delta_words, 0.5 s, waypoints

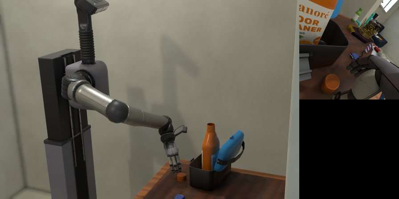R 90 812 1601, 22 97 -6, 1 -6 -100, 56, tips 13 6 104, 18 74 106, 3 75 105, -10 75 102. Camera 1595, -1 30 95, 100 4 0

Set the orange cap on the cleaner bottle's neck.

R right 17 down 40 near 1 tipaway 3 tipleft 12 close 9t500502500i500498500m500495500r500496500
